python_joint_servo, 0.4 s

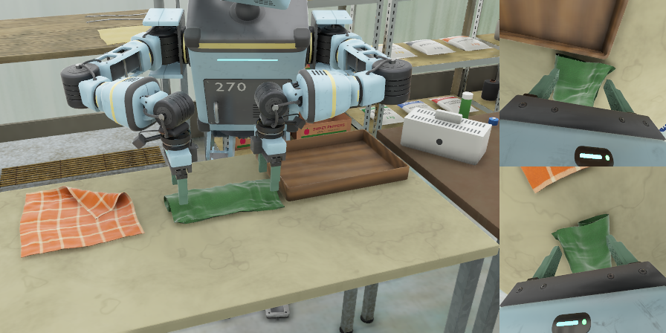R joints 117 34 -86 95 87 -92 -47, 541 -161 66, 0 0 -100, -95 -30 0, 84. L joints 122 23 -93 103 91 -86 6, 474 56 64, -1 -1 -100, 96 29 -1, 85. Torso joints 352. Base. Camera 1663 19 757, -87 -1 -49, -1 100 0
right.servo_j([2.040, 0.593, -1.501, 1.658, 1.516, -1.612, -0.816])
right.gripper.move(0.084)
left.servo_j([2.129, 0.404, -1.626, 1.793, 1.590, -1.509, 0.110])
left.gripper.move(0.085)
torso.move(0.352)
base.move(0.000, 0.000, 0.000)

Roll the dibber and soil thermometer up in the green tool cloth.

right.servo_j([2.032, 0.666, -1.491, 1.779, 1.510, -1.614, -0.767])
left.servo_j([2.133, 0.413, -1.625, 1.892, 1.575, -1.518, 0.202])
